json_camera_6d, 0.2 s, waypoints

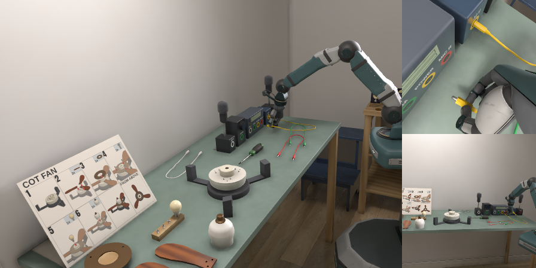R 375 -33 1937, -43 90 -5, 48 28 83, 0, tips 19 35 106, 19 54 108, 7 45 62. Base. Camera 746, -10 -93 -37
{"arm": {"position": [0.375, -0.033, 1.937], "rotation": [-0.763, -0.333, 0.554, 0.481, 0.281, 0.831], "gripper": 0.000, "thumb": [0.019, 0.035, 0.106], "index": [0.019, 0.054, 0.108], "middle": [0.007, 0.045, 0.062]}, "base": [0.000, 0.000, 0.000]}

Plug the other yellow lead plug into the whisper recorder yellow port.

{"arm": {"position": [0.365, -0.033, 1.943], "rotation": [-0.717, -0.324, 0.617, 0.540, 0.301, 0.786], "gripper": 0.000, "thumb": [0.020, 0.051, 0.096], "index": [0.022, 0.039, 0.097], "middle": [0.007, 0.045, 0.062]}, "base": [0.000, 0.000, 0.000]}
